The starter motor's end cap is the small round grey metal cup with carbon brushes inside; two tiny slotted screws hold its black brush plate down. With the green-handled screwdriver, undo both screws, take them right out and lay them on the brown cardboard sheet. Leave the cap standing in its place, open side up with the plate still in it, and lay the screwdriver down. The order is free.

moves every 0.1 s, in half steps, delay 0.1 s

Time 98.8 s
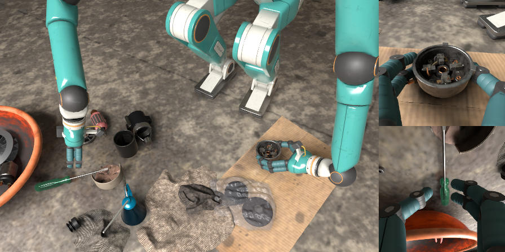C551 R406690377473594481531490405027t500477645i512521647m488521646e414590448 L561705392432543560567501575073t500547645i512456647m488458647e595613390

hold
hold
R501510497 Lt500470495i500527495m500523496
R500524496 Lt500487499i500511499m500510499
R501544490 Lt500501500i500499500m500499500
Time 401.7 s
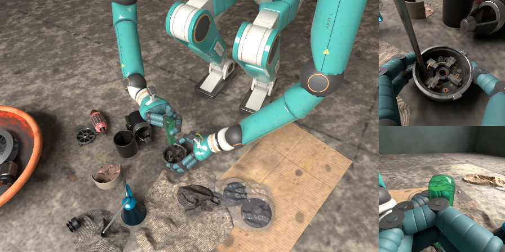C551 R487658378560504420420492440000t500502633i512467555m488468554e441612484 L482706390414551504505501600072t500547645i512459647m488458646e573614384

hold
R498512504497508499500
R497512502497520499500
R497510502499524498500
R494510502500526500500
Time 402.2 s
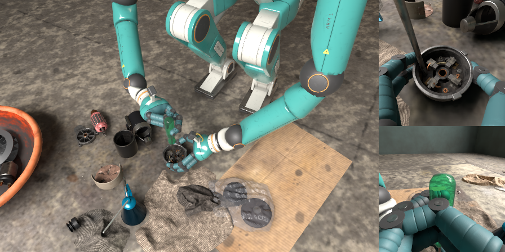C551 R486659378551504414414492449000t500502633i512467555m488468554e447613488 L482706390414551505506501600071t500546645i512459647m488458646e573614383

R494510502500528500500
R495510503500528500500
R495510503500528500500
R493510504500526500500
R495510503500518500500
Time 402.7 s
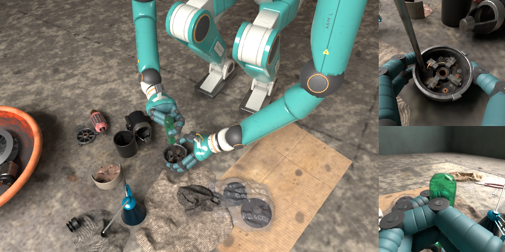C551 R485659377530503405405492469000t500502632i512467555m488468554e463615495 L482706391414551506507501600071t500546645i512459647m488458646e573614383

hold
R498510504
hold
Lt500474496i500522496m500522497
Lt500491500i500508500m500508500
Lt500501500i500499500m500499500
Lt500502500i500498500m500498500
Lt500502500i500497500m500497500
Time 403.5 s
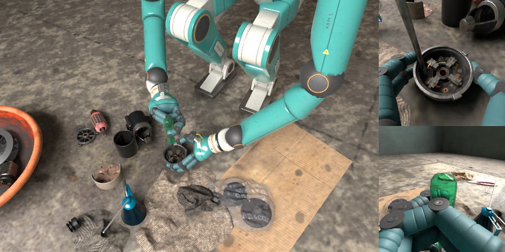C551 R484659377525503403404492474000t500502631i512467555m488468554e466615495 L482706390414550506507501600078t500551645i512456647m488455646e573614383

Lt500503500i500496500m500496500
Lt500506500i500491500m500491500
Li500493500m500491500
Lt500501500m500496500
hold
Lt500498500
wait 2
L507496500
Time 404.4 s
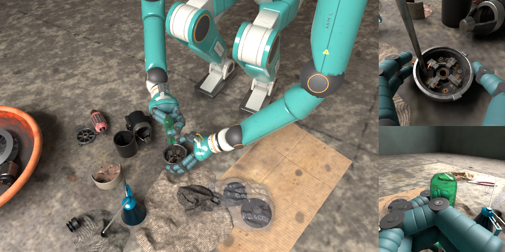C551 R484659377525503403404492475000t500502631i512467555m488468554e466615495 L482706390414550506507500600088t500553645i512448647m488447646e573614383

L516492499
L527488497
L529482498
L527484497
L519490500
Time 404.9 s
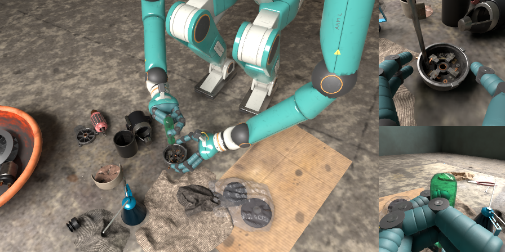C551 R484659377525503403404492475000t500502631i512467555m488468554e466615495 L488702390414551506507501600088t500553645i512448647m488447646e583613381

L510496501
L503498501
hold
hold
L504494500t500496500i500503500m500505500
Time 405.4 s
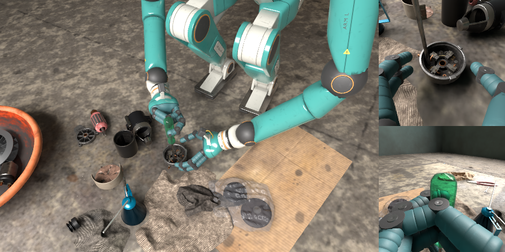C551 R484659377525503403404492475000t500502631i512467555m488468554e466615495 L489701390414550506507500600088t500553645i512448647m488448646e584612381

L509482499t500488500i500511500m500512500
L516464495502500506500i500511500m500512500
L518450491505500516500t500492500i500511500m500512500
L514446489510498527500t500496500i500512500m500512500
L508448486512498535500t500496500i500512500m500512500
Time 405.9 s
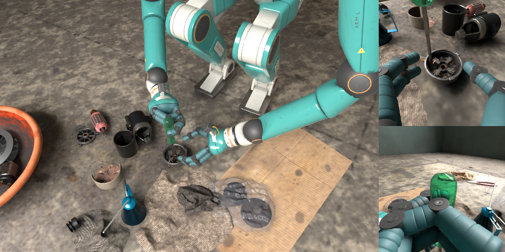C551 R484659377525503403404492475000t500502631i512467555m488468554e466615495 L493689388407537507506497600059t500541645i512465647m488465647e592609377

L505450482515498538500t500491500i500512500m500511500
L503450482516498540500t500488500i500506500m500505500
L499450484514498541500t500499500i500502499m500501500
L491452486513498539500t500492498i500508498m500508498
L480462491510500527500t500496500i500502500m500502500
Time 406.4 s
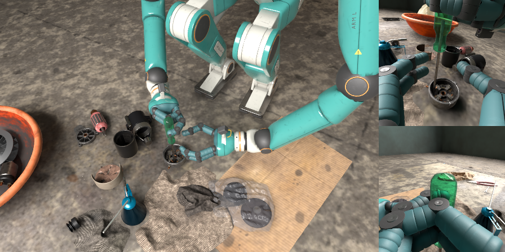C551 R484659377525503403404492475000t500502631i512467555m488468554e466615495 L492676384400504508507487599042t500532645i512474646m488474646e588609374

L473476495504500514500
L474486500t500497500i500502500m500502500
L479492501t500499500i500499500m500499500
L488496500
L496498500
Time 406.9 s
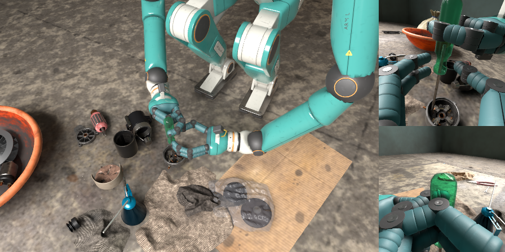C551 R484659377525503403404492475000t500502631i512467555m488468554e466615495 L487672383400498508508486599035t500527645i512475646m488475646e584610374

hold
Li500499500
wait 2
L494502502t500493500i500508500m500507500
L488502500t500489500i500512500m500511500
L487502501t500489500i500512500m500511500
L487502501t500497500i500501500m500501500
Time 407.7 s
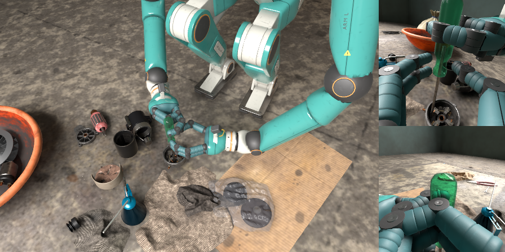C551 R484659377525503403404492475000t500502631i512467555m488468554e466615495 L485672384400498507508486599021t500519645i512482647m488481646e583610375

Lt500496498i500503498m500504498
Lt500485492i500511494m500513494
Lt500475486i500520490m500522490
Lt500476487m500523491
Lt500475487i500519492m500524490
Lt500476487i500518493
hold
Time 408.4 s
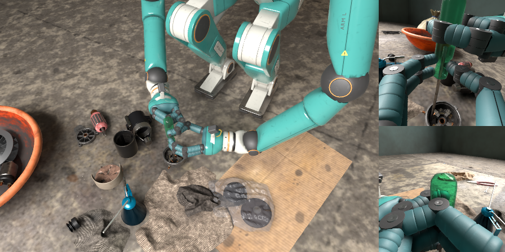C551 R484659377525503403404492475000t500502631i512467555m488468554e466615495 L484672384400498507507486599012t500514643i512487645m488482645e582610375

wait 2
Rt500489504i500504488m500514479
Rt500484505i500499498m500500499
Rt500489500
Rt500489500
Rt500489499m500501497
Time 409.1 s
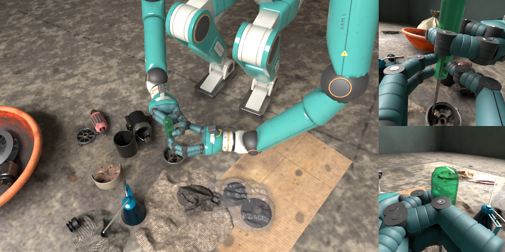C551 R484660378525503403404492475000t500488634i512465557m488467555e466615495 L484672384400498507508486599012t500514643i512487645m488483646e582610375

Rt500489501
Rt500493500
hold
Rt500497500
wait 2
L500502500
hold
L500502500
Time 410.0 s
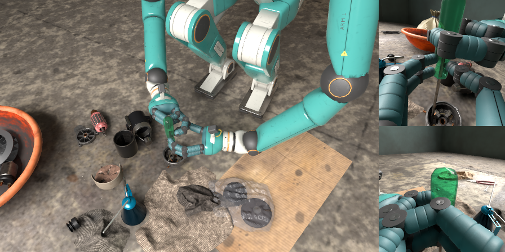C551 R484660377525503403404492475000t500481634i512465556m488466555e466615495 L484672384400498507508486599012t500514643i512487645m488483646e582610375

hold
hold
R499492503
R499484506
R500470504500500496500
R501458502500500493500t500497500 L500502500i500518492m500525489
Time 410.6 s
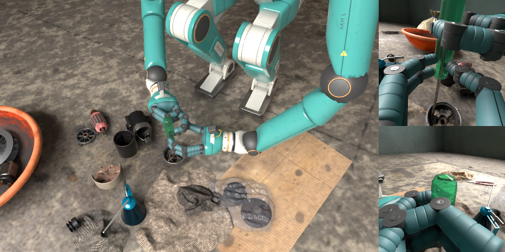C551 R484656378525503403403493475000t500481634i512465556m488466555e465614498 L484672384400498508508486599012t500514643i512487645m488483646e582610375

R500452500502498492500
R500450500501498490500
R501450497499500491500
R502454492500500493500
R503470475500500496500
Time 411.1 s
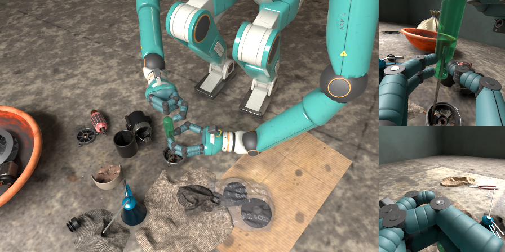C551 R484642377526502403403501474000t500482633i512465556m488466555e459612502 L484672384400498508508486599012t500514643i512487645m488483646e581610375

R505486459
R505496452t500497501
R506502454
R504508469
R501514487
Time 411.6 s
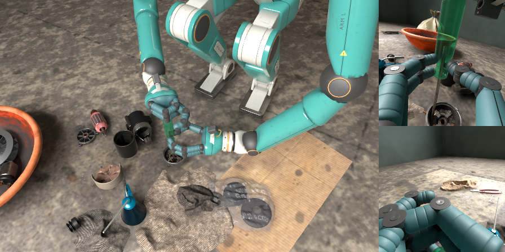C551 R485642366526501403403502474000t500482634i512465556m488466555e459615492 L484672384400498508508486599012t500514643i512487645m488483646e581610375

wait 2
R500500500
hold
R500502500
R500508500e511502498
R500516500
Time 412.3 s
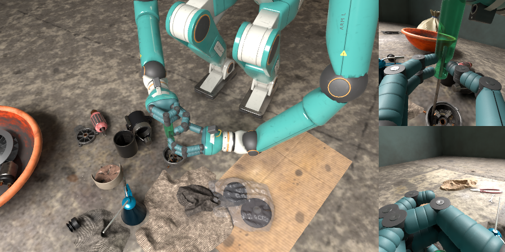C551 R485644366526501403403501474000t500482634i512465556m488466555e461616491 L484672384400498508508486599012t500514643i512487645m488483646e581610375

R500524500
R500524500
R499530503502500499500
R500532504
R501526502
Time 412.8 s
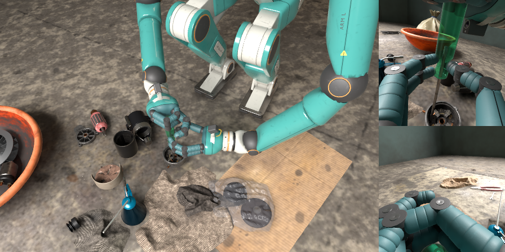C551 R485650366526501404404502474000t500482634i512465556m488466555e463616489 L484672384400498508508486599012t500515643i512488645m488483645e582610375

R501522502
hold
hold
hold
R500510504
